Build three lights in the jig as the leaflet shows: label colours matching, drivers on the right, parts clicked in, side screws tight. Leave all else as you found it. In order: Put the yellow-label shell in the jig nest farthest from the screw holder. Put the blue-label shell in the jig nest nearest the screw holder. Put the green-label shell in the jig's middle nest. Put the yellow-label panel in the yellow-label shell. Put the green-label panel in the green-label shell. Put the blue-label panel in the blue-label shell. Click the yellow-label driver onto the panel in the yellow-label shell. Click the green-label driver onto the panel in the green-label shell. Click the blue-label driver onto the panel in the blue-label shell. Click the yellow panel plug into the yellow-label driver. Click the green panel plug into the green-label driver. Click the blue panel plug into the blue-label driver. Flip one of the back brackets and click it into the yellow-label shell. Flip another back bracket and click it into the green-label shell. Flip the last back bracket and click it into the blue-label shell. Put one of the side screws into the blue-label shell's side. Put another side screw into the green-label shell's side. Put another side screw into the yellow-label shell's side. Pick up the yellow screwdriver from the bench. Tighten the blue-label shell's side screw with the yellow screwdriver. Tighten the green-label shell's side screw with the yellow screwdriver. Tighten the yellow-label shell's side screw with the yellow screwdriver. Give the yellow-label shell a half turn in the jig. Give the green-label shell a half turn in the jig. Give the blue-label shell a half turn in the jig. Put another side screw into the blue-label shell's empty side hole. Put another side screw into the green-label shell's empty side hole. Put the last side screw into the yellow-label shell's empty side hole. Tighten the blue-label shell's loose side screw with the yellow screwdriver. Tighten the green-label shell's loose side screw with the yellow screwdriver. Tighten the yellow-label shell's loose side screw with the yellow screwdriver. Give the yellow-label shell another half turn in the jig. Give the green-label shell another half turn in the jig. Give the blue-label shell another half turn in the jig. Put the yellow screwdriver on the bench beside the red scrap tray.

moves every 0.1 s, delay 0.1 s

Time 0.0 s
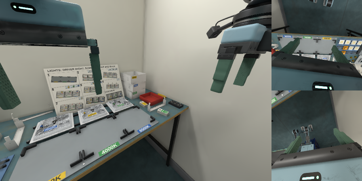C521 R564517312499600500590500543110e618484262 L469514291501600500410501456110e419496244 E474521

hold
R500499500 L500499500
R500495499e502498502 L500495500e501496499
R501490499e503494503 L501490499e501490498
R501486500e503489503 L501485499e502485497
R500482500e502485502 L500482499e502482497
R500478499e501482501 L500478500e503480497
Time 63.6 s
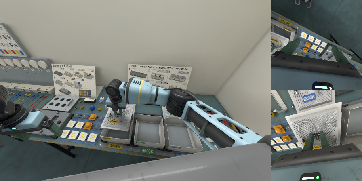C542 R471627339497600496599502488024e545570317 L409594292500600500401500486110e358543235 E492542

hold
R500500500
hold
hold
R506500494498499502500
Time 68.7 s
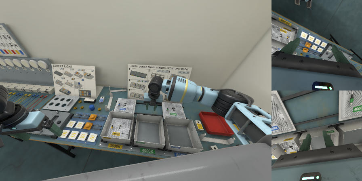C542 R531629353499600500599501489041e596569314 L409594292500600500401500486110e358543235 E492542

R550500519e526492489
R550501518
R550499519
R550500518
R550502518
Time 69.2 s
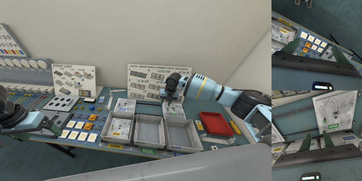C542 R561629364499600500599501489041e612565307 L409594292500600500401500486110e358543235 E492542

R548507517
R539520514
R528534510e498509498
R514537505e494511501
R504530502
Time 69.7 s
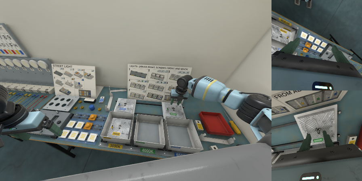C542 R579639371499600499599500489041e614567304 L409594292500600500401500486110e358543235 E492542

R500518500
R500505500
hold
hold
hold
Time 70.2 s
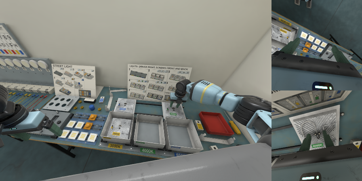C542 R580646371500600500599500489041e613570305 L409594292500600500401500486110e358543235 E492542

R500507497500501500500
R500513494500501500460
R500511495
hold
hold
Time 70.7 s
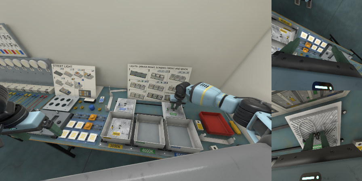C542 R580649369500600500599500489024e613571304 L409594292500600500401500486110e358543235 E492542

hold
hold
R500489500
R500476499
R500461497
R497455492
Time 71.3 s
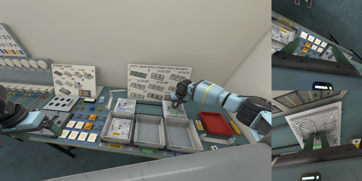C542 R580643369500600500599500489024e615569303 L409594292500600500401500486110e358543235 E492542

R488457487e510481497
R477465482e505485500
R465481478499500500500e499494503
R457495475498500500500
R453500474498500501500
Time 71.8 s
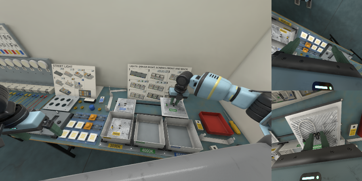C542 R565626358500600499599500488024e618563303 L409595292500600500401500486110e358543235 E492542

R453499474
R454500473499500501500
R454501474498500501500
R454501474e479505513
R454501474499500501500e477504513
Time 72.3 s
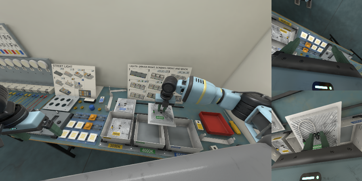C542 R540626344498600497599501488024e608566309 L409594292500600500401500486110e358543235 E492542

R454500474499500501500
R456500474498500501500
R463501479
R472500485499499501500
R485500492
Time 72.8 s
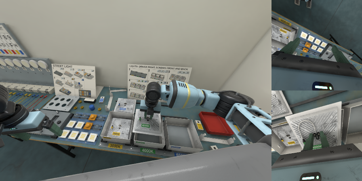C542 R519627332497600495599502488024e595570314 L409594292500600500401500486110e358543235 E492542

hold
hold
R501499500
hold
hold
R506500494498501502500
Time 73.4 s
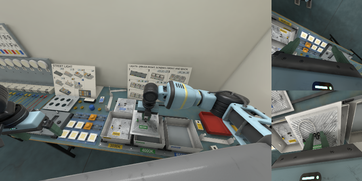C542 R518627332497600495599502489024e594571315 L409594292500600500401500486110e358543235 E492542

R512501488496501503500
R514502487496501503500
R512502489496500503500
R507505493
R503508497
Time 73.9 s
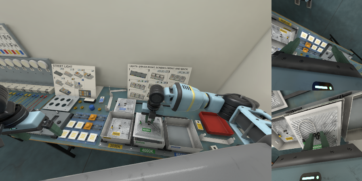C542 R523628327492599489599506487024e601572311 L409594292500600500401500486110e358543235 E492542

R502507501
R504503503
R504501502
R503502502500500499500
R502507502500500496500
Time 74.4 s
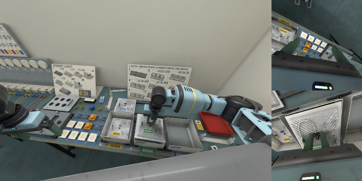C542 R525630327492599489599507488024e603573310 L409594292500600500401500486110e358543235 E492542

R501512502499500494500e489500506
R500514501499500495500
R501515501
R500516499504500499500
R500518498508500499500
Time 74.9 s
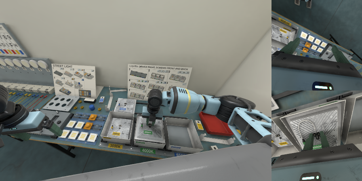C542 R525637327498599488599501488024e599575311 L409594292500600500401500486110e358543235 E492542

R500520497508500499500
R500521497507500499500
R500519499
R500516500
R500511500
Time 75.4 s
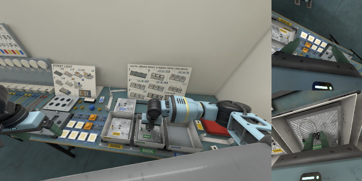C542 R525647326500600500599500488024e599579309 L409594292500600500401500486110e358543235 E492542

R500508499
R500504500
hold
hold
hold
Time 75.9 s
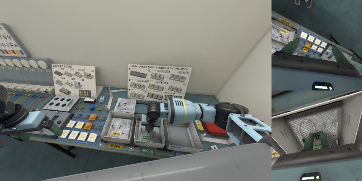C542 R525651326500600500599500488024e598581308 L409594292500600500401500486110e358543235 E492542

R501500500
R501499500500500500512
hold
hold
hold
R499498500
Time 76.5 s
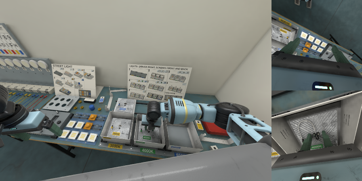C542 R525650326500600500599500488036e599581308 L409594292500600500401500486110e358543235 E492542

R499487500
R500474500
R501464500e505481506
R501460500
R500465500
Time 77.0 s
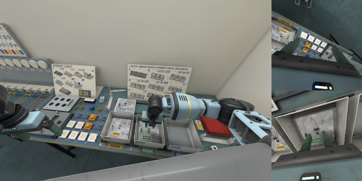C542 R525638326499600500599501488036e600576310 L409594292500600500401500486110e358543235 E492542

R500475500
R500487500
R500496500
R500500500
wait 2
R500500500 B501503500
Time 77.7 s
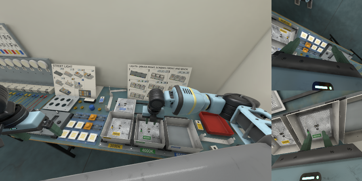C542 R525629326500600500599500488036e601571311 L409594292500600500401500486110e358543235 E492542

B502509500
B504516500
B506522500
B507527500
B507530500
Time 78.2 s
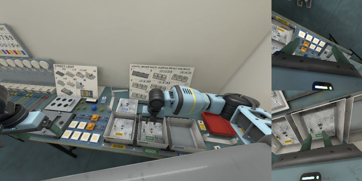C542 R525629326499600500599501488036e599571312 L409594292500600500401500486110e356543235 E492542

B508533501
B509534501
B509535500
B509534500
B508531500
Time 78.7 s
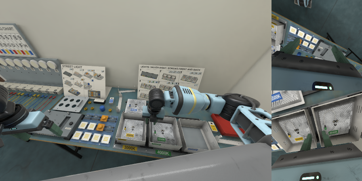C542 R525629326500600500599500488036e599571312 L409594292500600500401500486110e356543235 E492542

B507527501
B506523501
B504518500
B503512500
hold
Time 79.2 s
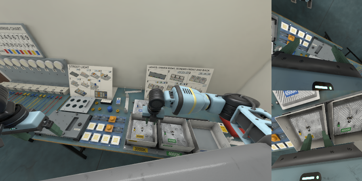C542 R525629326500600500599500488036e601571311 L410595292500600500401500486110e358543235 E492542

hold
hold
hold
hold
hold
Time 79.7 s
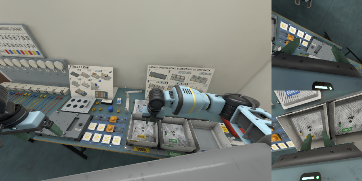C542 R525629326499600500599500488036e600571311 L409594292500600500401500486110e358543235 E492542

hold
hold
R499500516500500500505
R498500534
R496500547
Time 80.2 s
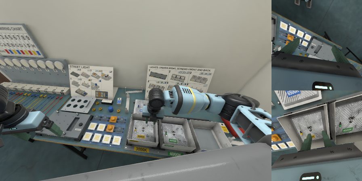C542 R525629329500600500599500488036e600571312 L409594292500600500401500486110e358543235 E492542

R496500553
R496500555
R496500554e474493512
R496501555e469492512
R497504554
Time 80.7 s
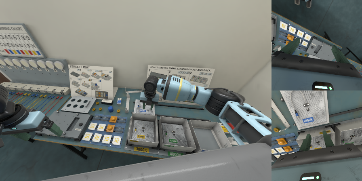C542 R523629356500600499599500488041e589569317 L409594292500600500401500486110e358543235 E492542

R497518545
R497533534
R498537519
R499531506
R500518501
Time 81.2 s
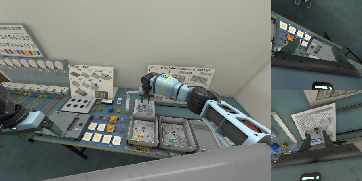C542 R522640377500600499599500488041e571571319 L409594292500600500401500486110e358543235 E492542

R500507500
hold
hold
hold
hold
R500505499
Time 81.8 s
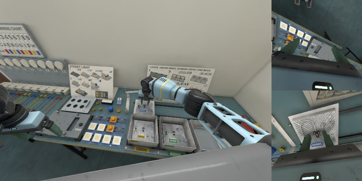C542 R521645378500600500599500488041e569574319 L409594292500600500401500486110e358543235 E492542

R500510498
R499512499
R499510500
hold
R500502500
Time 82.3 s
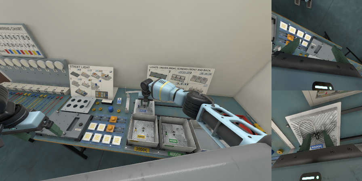C542 R521649377500600500599500488041e567576318 L409594292500600500401500486110e358543235 E492542

R500502500500500500460
hold
hold
hold
hold
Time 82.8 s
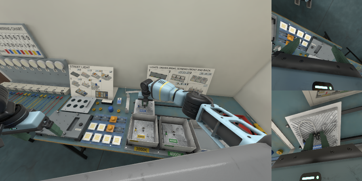C542 R521649377500600500599500488024e567576318 L409594292500600500401500486110e358543235 E492542

hold
R500490499
R500478498
R500462498e515480505
R501455493e518477505
R510455488e528480502
